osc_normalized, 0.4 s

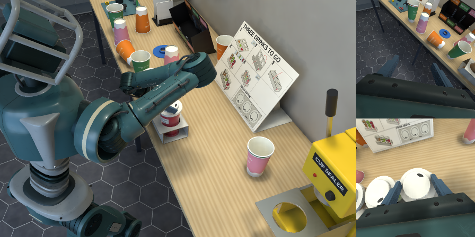R 421 -198 1007, 55 -44 -71, -63 -78 -1, 76. L 435 396 1091, 77 -1 -63, -1 -100 1, 84. Base. Camera -427 -717 1927, 61 35 -71, 49 -87 0

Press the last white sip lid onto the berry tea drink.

[0.000, -0.001, -0.054, 0.000, 0.000, 0.000, -0.39, 0.000, 0.000, 0.000, 0.000, 0.000, 0.000, -0.52, 0.000, 0.000, 0.000]
